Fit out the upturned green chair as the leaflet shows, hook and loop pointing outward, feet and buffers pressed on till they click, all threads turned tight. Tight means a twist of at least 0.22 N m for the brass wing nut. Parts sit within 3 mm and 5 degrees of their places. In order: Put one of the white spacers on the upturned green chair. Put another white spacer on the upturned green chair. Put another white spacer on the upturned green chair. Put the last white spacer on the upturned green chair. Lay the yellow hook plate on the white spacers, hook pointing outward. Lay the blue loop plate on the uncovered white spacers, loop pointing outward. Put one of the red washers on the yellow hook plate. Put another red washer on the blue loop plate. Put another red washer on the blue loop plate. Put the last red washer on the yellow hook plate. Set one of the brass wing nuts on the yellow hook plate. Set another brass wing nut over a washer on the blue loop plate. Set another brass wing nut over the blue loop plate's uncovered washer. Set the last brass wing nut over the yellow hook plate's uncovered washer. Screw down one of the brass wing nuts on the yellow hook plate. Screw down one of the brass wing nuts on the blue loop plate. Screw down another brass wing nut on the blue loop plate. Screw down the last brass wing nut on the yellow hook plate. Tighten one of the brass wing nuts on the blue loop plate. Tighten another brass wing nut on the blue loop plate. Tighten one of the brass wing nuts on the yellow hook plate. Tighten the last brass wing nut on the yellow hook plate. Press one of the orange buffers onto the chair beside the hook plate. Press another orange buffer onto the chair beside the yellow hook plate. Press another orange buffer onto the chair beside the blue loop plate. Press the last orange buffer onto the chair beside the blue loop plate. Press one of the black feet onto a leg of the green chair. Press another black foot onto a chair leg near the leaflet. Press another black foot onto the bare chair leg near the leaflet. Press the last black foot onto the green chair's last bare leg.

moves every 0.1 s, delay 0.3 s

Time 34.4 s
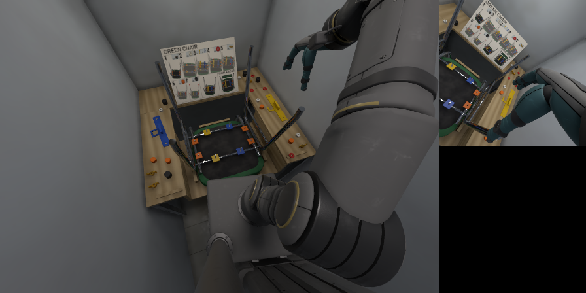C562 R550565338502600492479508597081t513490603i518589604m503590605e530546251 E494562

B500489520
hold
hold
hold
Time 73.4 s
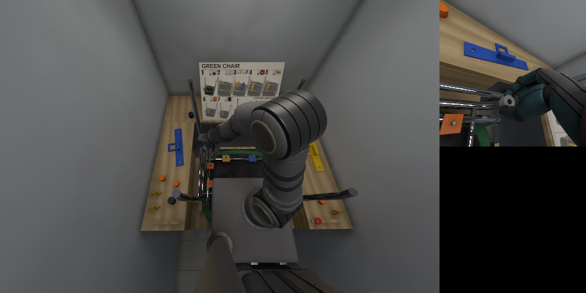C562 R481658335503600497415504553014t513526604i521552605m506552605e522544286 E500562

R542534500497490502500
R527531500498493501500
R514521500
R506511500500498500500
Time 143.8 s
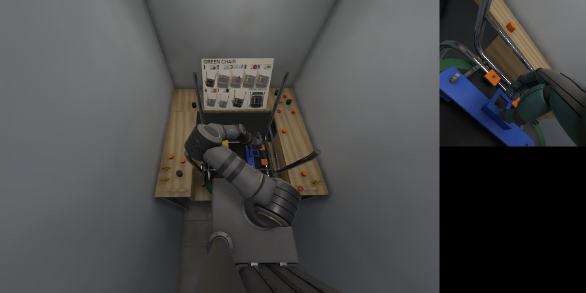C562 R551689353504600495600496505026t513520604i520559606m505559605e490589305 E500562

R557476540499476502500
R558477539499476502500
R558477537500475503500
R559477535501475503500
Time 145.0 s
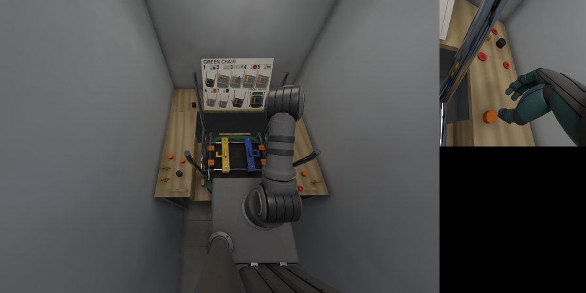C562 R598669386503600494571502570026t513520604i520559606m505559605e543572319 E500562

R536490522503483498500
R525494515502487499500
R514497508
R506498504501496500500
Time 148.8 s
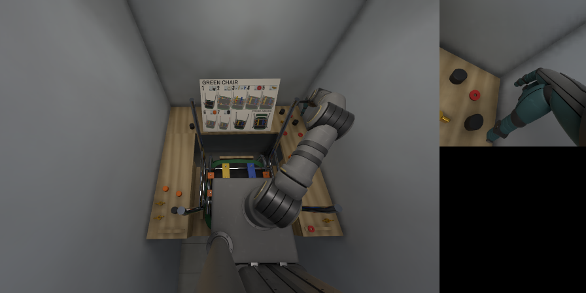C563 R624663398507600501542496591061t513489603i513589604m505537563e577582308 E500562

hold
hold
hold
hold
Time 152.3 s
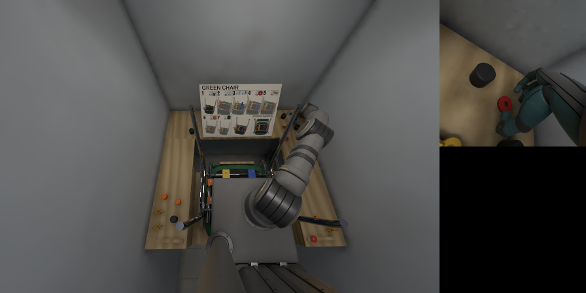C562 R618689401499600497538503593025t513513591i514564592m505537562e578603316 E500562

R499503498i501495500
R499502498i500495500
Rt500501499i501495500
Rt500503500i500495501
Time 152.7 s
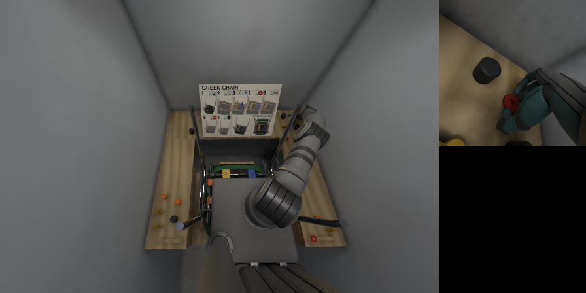C562 R618693401499600498538503593018t514518591i514560591m505537562e578607316 E500562

Rt500504500i500496501
Rt500500499i500499500
Rt500502499i500498499m500500498
Rt500503498i500497498m500500497
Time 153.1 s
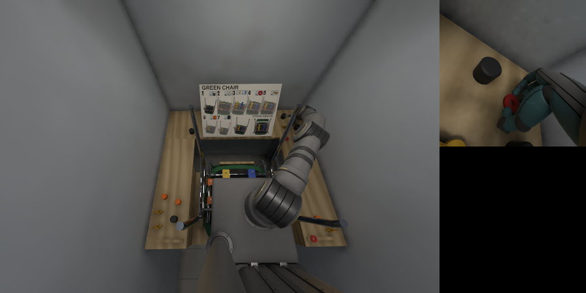C562 R618693401499600498538502593014t514519591i514556591m505537562e578607316 E500562

Rt501504499i501496499
Rm500500497
R500498498t500503499m500500497
R499496498
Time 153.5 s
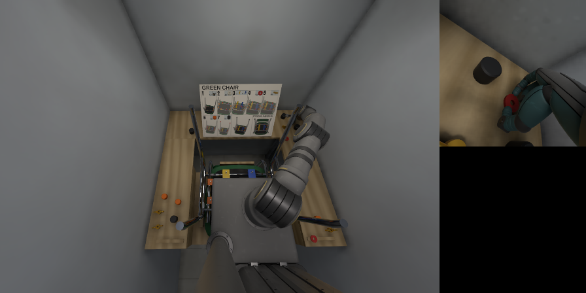C562 R618693401499600498538502593014t514520590i514556591m505537560e578607316 E500562

R499492498m500500497
R500490498
R500491498t499501499i500496499
Ri500497499
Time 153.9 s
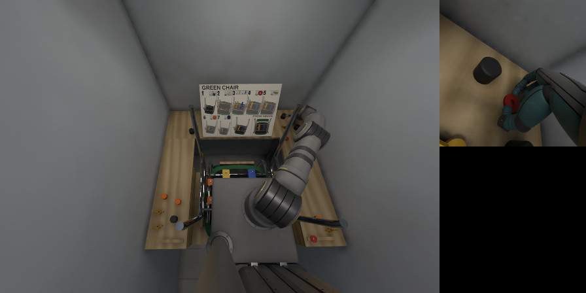C562 R618692401499600497538503593013t514521591i515556592m505537557e578607316 E500562

Rm500500501
Rt500501499
R500499499
hold
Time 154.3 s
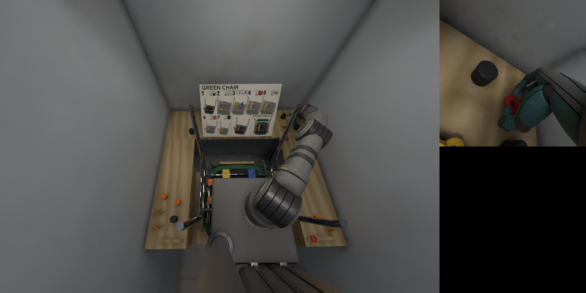C562 R618690401499600497538503593013t514521591i514555592m505537555e578604316 E500562

hold
R500490499
R500481499500499500500
R502470495501497500500
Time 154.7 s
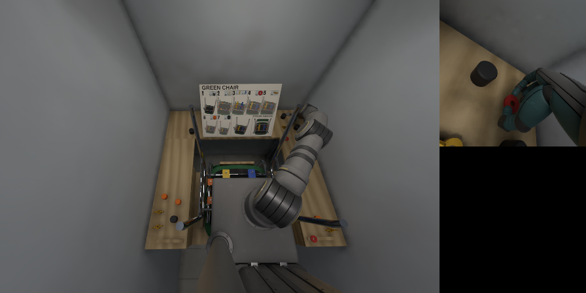C562 R618690401499600497538503593013t514521591i514556592m505537556e578604316 E500562

R503465491501495500500
R501469490500494500500
R497477491499494500500
R495487494
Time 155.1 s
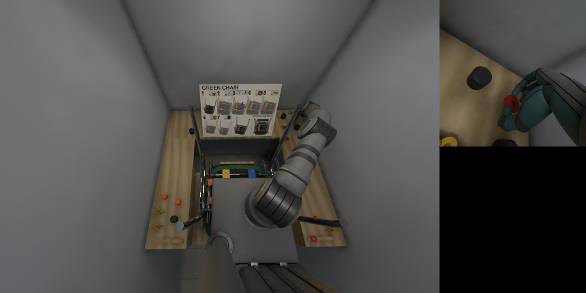C562 R618684401499600498536502593013t514521591i514556592m505537556e578600315 E500562

hold
hold
hold
hold
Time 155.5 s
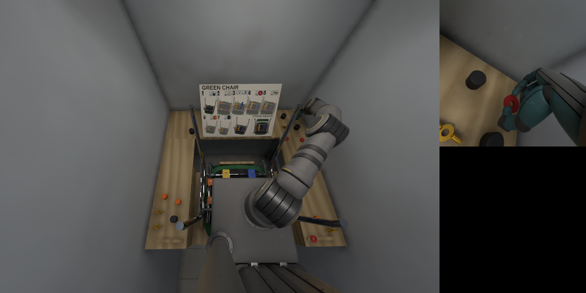C562 R618677398499600497531503595013t514521591i514556592m505537556e580593312 E500562

B499500500
B491500500
B477499500
B462499500
B450499500
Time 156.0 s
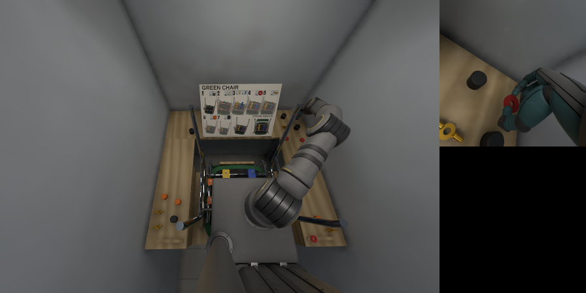C562 R617677398499600497531503595013t514521591i514556592m505537556e580592312 E500562

B445499500
B446499500
B453499500
B465499500
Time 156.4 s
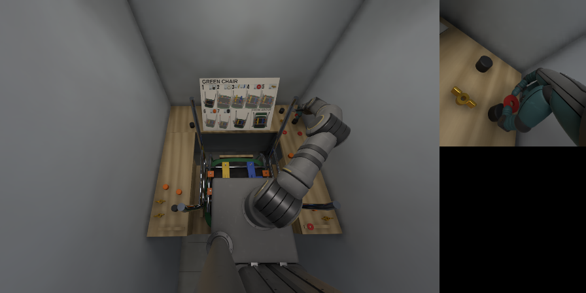C562 R619678395499600497530503595013t514521591i514556592m505537556e582594309 E500562

B481499500
hold
hold
hold
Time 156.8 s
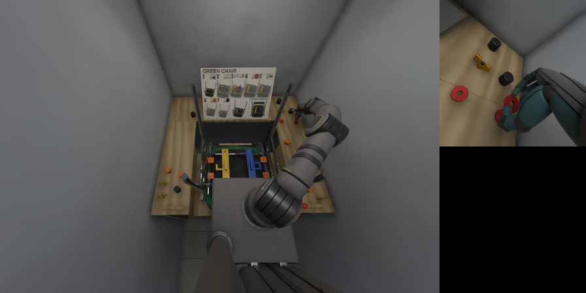C562 R618680400499600497530503595013t514521591i514556592m505537556e581596314 E500562

hold
hold
hold
R499499499
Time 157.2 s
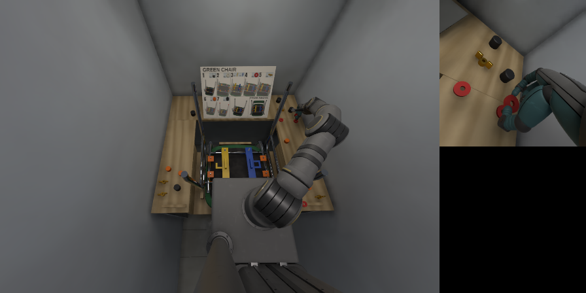C562 R620674400499600497530503595013t514521591i514556592m505537556e583590314 E500562

R496498494500499500500
R491497486499498501500
R483495476498498501500
R475493466498498501500
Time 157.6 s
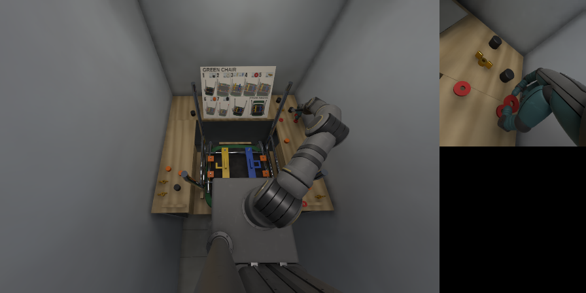C562 R620674400499600497530503595013t514521591i514556592m505537556e583590314 E500562

R467491456497498501500
R461491449497499500500
R455491445496499500500
R452492443496499500500t500501500i501496498
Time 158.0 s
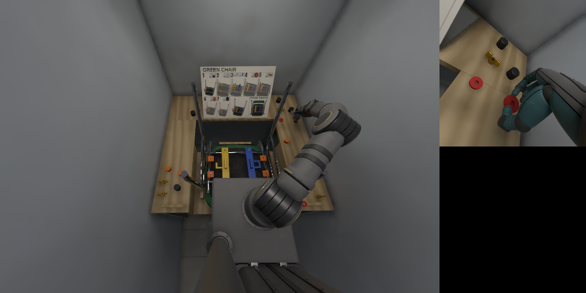C562 R614672393499600496528504596013t514521591i514556592m505537556e583582311 E500562

R448493445496498501500
R445496448496498501500t500503499i501495498
R440500454496497501500i501494498m500500499
R436504461497496500500t500504498
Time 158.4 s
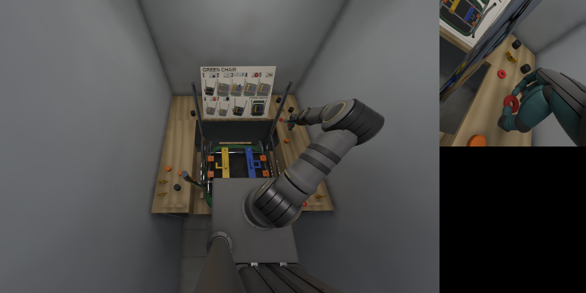C562 R601670376499600493527507596013t514521591i515555591m505537556e578566304 E500562

R432508471498495500500m500501498
R430512480498494500500
R428516488499494501500
R428518493500493501500
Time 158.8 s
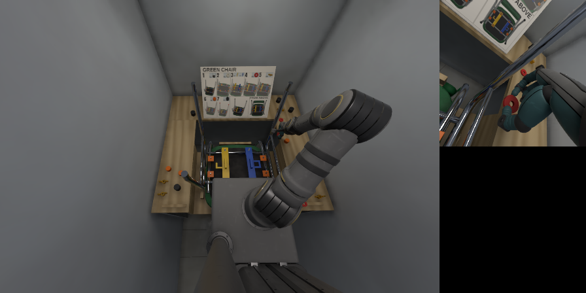C562 R582670362499599489523510597013t514521591i515555592m505537556e569555300 E500562

R428519496501493502500
R427519496501493502500
R427519496501494503500
R427519494501494503500
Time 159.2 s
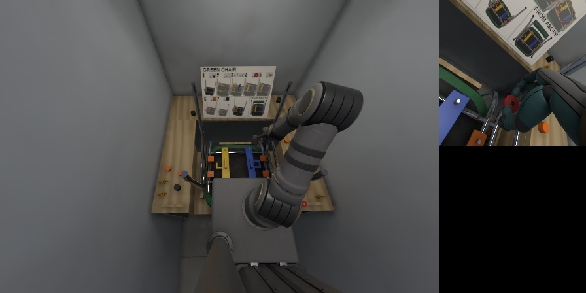C562 R559675357499599489517511598013t514521591i515555592m505538554e557553304 E500562

R428519494502494503500
R429521493502494503500
R433523493502494503500
R440526492502494503500
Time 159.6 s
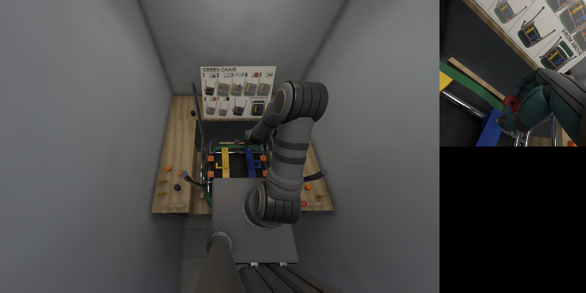C562 R536681356497599490510510599013t514521591i515555592m505538554e546556310 E500562

R454526493502496503500
R470524495501497502500e489525516
R483517497e496518512
R493510499500499501500e500510507
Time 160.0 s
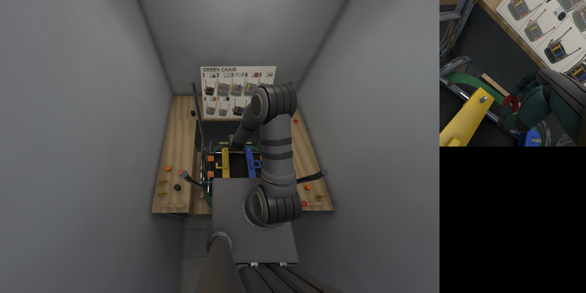C562 R516688354495600492503508600013t514521591i515555592m505538554e534562316 E500562

hold
hold
hold
hold
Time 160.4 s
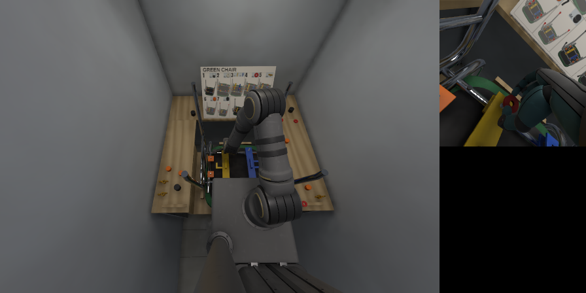C562 R510694353494600492501508600013t514521591i515555592m505538554e531569320 E500562

hold
R501499501
R501499502
hold
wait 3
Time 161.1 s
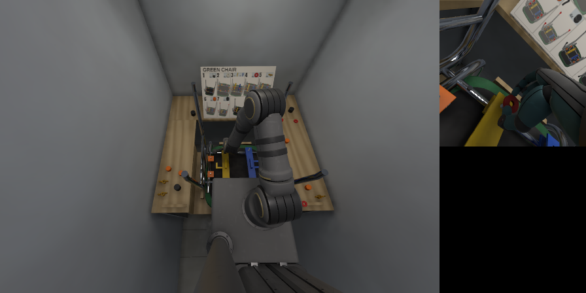C562 R510694353493599492501508600013t514521591i515555592m505538554e531569320 E500562

R501500501497500503500
R500501502494500505500
R501501502494500505500
R501502501
R501502500
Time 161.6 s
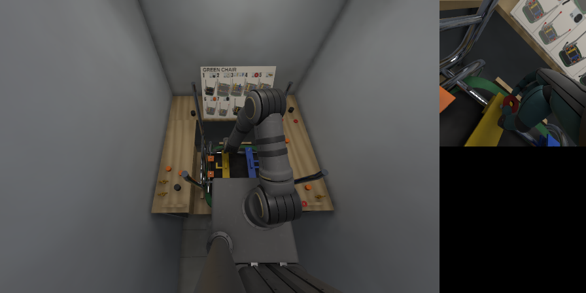C562 R510694353492599491501509600013t514521591i515555592m505538554e532569320 E500562

R500503500
R500504500
R500505500
R500505500
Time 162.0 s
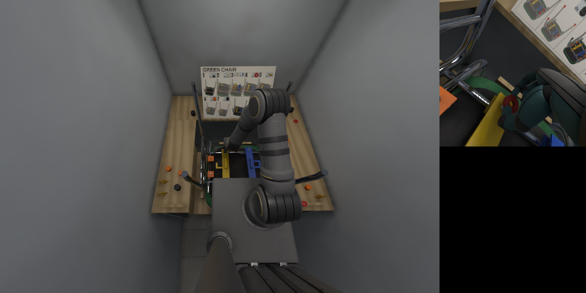C562 R510694353489598487500513599013t514521591i515555592m505538554e535569321 E500562

R501505500
R501504500
hold
hold
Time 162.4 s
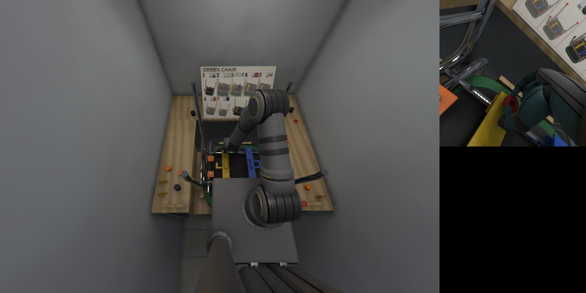C562 R509696353489598487500513599013t514521591i515555592m505538554e535571322 E500562

hold
hold
R500505500
R500510500
R500511500
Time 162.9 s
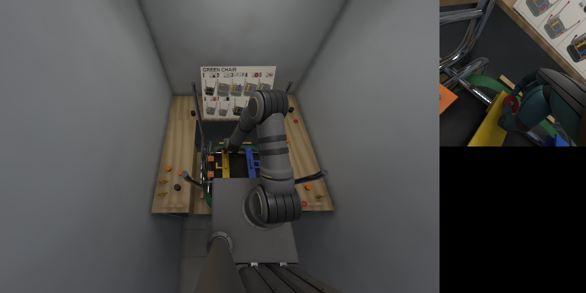C562 R510697353489598487500513599013t514521591i515555592m505538554e535572322 E500562

R500509500t500503499i500496499
Rt500501500i500499500
R501502500t500499500i500501500
Rt500498500i500502500
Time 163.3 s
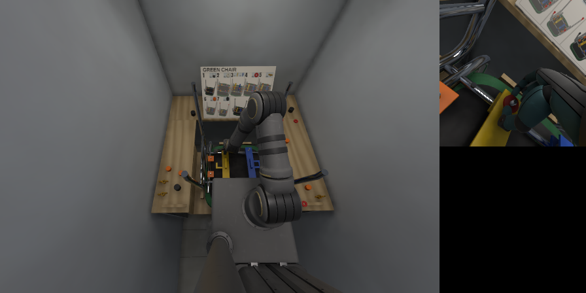C562 R509699353489598487500514599013t514521591i515555592m505538554e535574323 E500562

Rt500497500i500503500
Rt500497500i500503500
Rt499495500i499507500m500500501
Rt499495499i498510499m500499504
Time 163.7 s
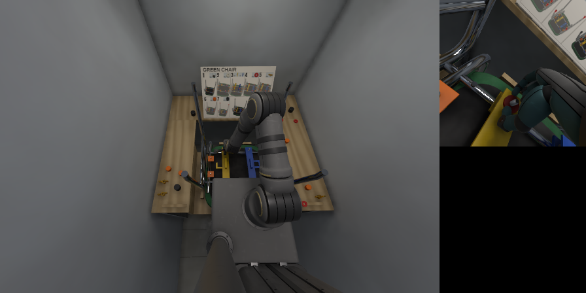C562 R509700353489598487500513599015t514520591i515556592m505538554e535575324 E500562

Ri498510499m500499506
Ri499508499m500499506
Ri500501500
Ri500498501m500500502
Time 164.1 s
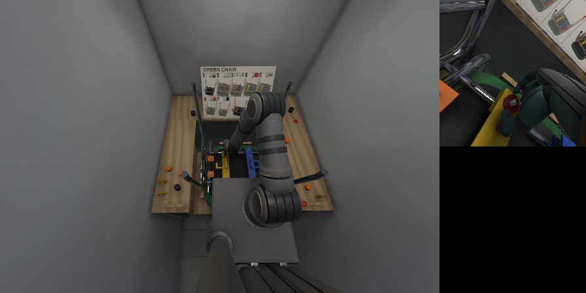C562 R509700353489598487500513599024t513514591i514564591m505537557e535575324 E500562

Ri500497501m500500501
Rm500500501
hold
hold
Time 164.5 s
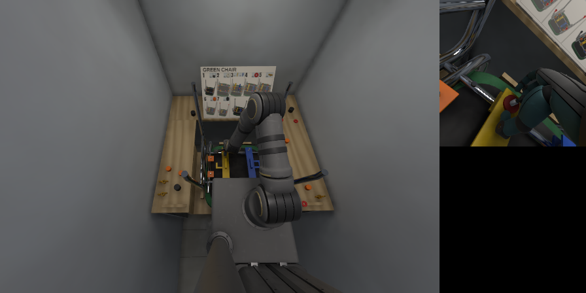C562 R509700353489598487500513599026t513513590i513567591m505536561e535575324 E500562

R504489502
R508477504
R516462507500501499500
R525452509500501498500
R533445510500501497500
R539443511500501496500
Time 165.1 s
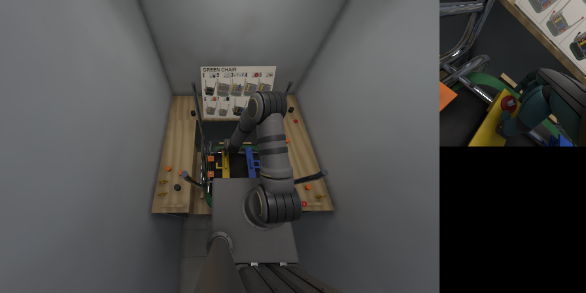C562 R510698354489598487500513599025t513513590i513566591m505536562e535573323 E500562

R543442511500501496500
R547444511500501496500
R549445511500500496500
R551446511500500496500
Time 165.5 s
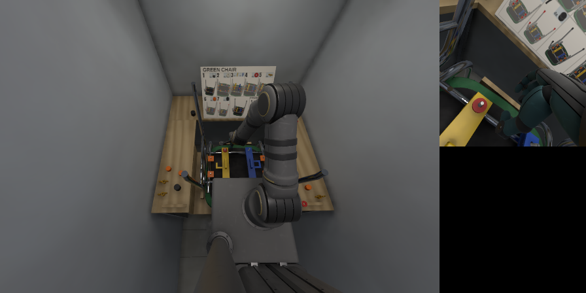C562 R519682357491599487502513599025t513513590i513566591m505536562e538559313 E500562

R552447510
R553449509501501497500
R556451508
R557453507501500498500
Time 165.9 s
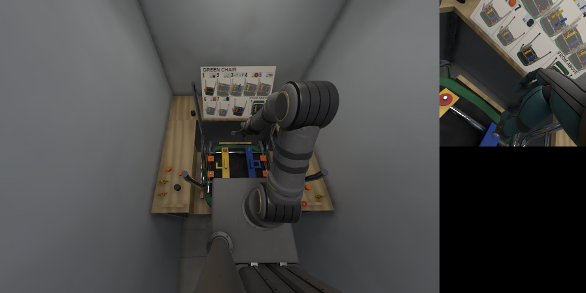C562 R534665360495599488503513599025t513513590i513565591m505536562e543548300 E500562

R560456505
R562459504500499500500
R566467502501498502500
R569476502501497504500e520503499
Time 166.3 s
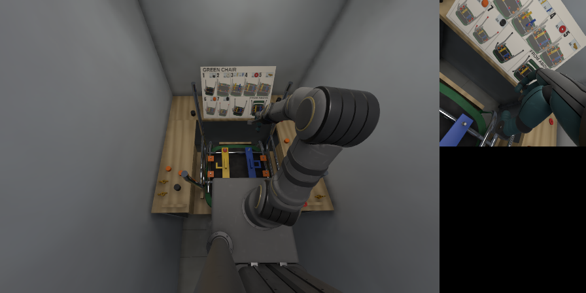C562 R551649363498599489504512599025t513513590i513566591m505536562e548543289 E500562

R569494507502496506500
R566510514502495507500
R558527524502495507500
R549538534503495506500
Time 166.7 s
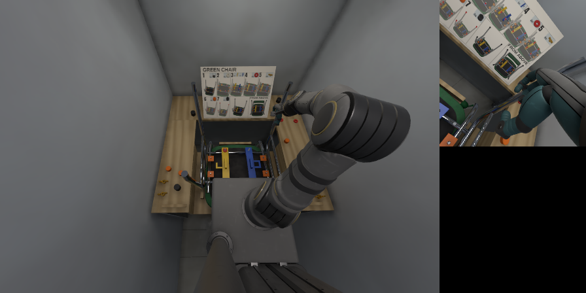C562 R571638364497599489502511599025t513513590i513565591m505536562e553542284 E500562

R539545541503496504500
R531548546503496503500
R525550549503497501500
R521550551503497501500
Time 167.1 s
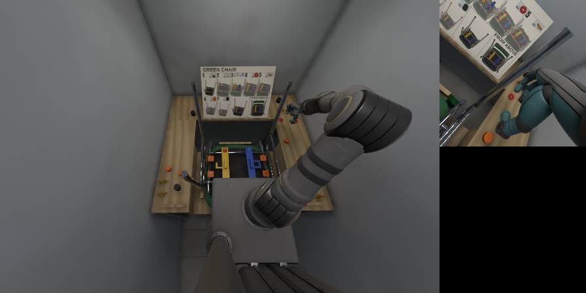C562 R589643371489599490496509599025t513513590i513566591m505536562e567550293 E500562

R518551550503497500500
R516550548
R512548542502498500500
R509543536502498500500
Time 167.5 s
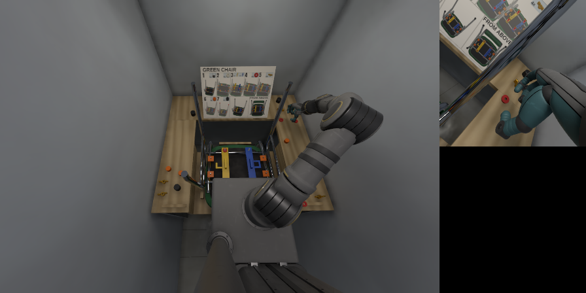C562 R599658385487599493491506599025t513513590i513566591m505536562e578567306 E500562

R505537526
R502529517
R500519509
R500510505501500499500
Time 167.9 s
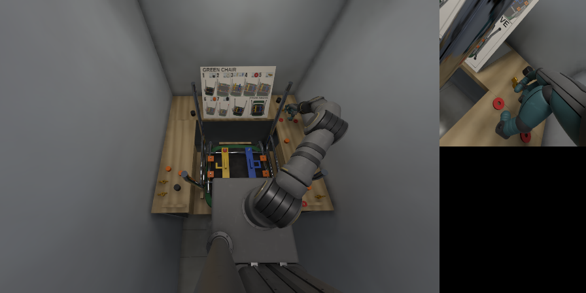C562 R604673399486599494488504599025t513513590i513566591m505536562e581590316 E500562

R500504502
hold
hold
hold
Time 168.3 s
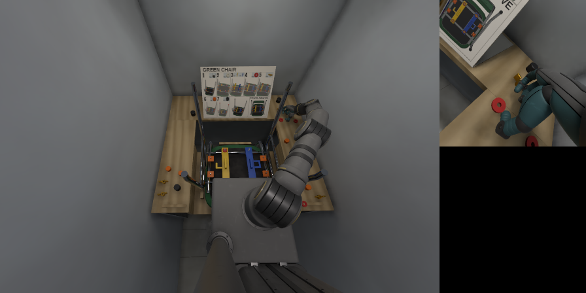C562 R604680403486599495488504599025t513513590i513566591m505536562e580602319 E500562

R498506501
R496513501501500500500
R495519501
R496521501
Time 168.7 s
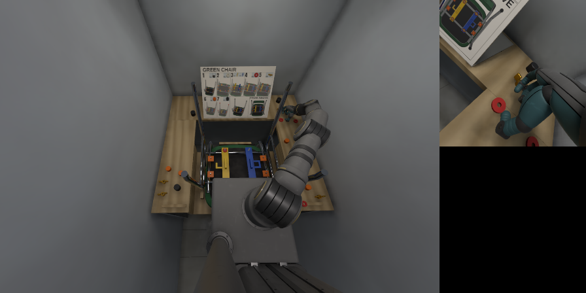C562 R604681403487599495488503599025t513513590i513566591m505536562e580602319 E500562

R497518501
R498515500t500502500i500497500
R499510500t501504500i501495500
R499507500
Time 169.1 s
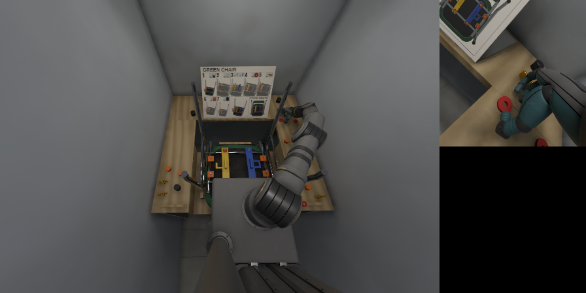C562 R603687404487599496488502599025t513513590i513566591m505536562e580605319 E500562

Ri501495500
Rt500502500i500495500
Rt500502500i500495500
Rt500502500i500495500
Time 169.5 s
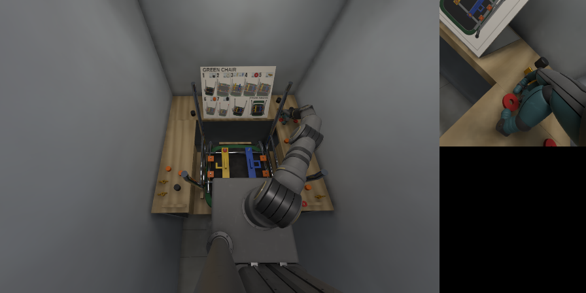C562 R603690404487599496488502599020t514516590i514561591m505536562e579609319 E500562

Rt500504500i500495500
hold
Rt500501500i500499500
Rt500503499i500497499m500500498
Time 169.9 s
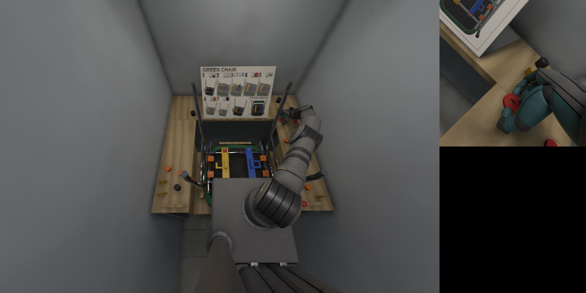C562 R602690404487599496488502599015t514519590i514556591m505536562e579610319 E500562

Rm500500497
Rt501504499i501495499
R500498500t500503499m500500497
R500496500i501495498m500500497
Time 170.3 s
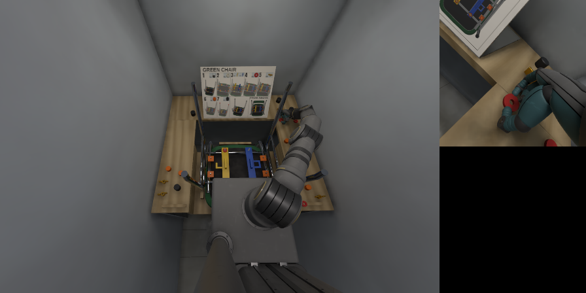C562 R602690404487599496488502599013t514520591i514555592m505536561e579610319 E500562

R500492500
R500490500
R500491500m500500498
Rt499501499i500497499m500501498
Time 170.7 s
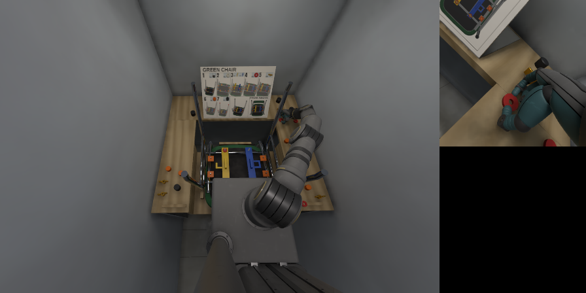C562 R602689404487599496488502599012t515521591i515555592m505537558e579609319 E500562

Rm500500499
Rm500500501
hold
hold
